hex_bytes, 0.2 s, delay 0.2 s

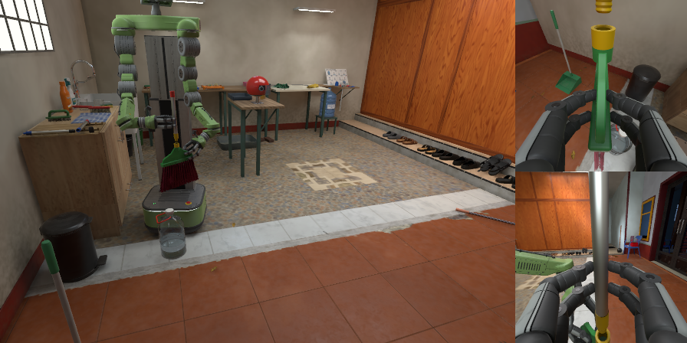R -458 380 1590, 98 0 22, 22 0 -98, 15, tips 18 -15 145, 18 15 145, -18 15 145, -18 -15 146. L -415 592 1634, -58 50 -64, -74 0 67, 5, tips 18 10 146, 18 -11 146, -18 -20 145, -18 19 146. Base. Camera 1347, 1 39 92, 100 -2 0

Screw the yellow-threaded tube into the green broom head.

79F804802800800800FF5800800800800810812800800800800800800800800800800800800FFF800800800800800800800800800800800800800800800
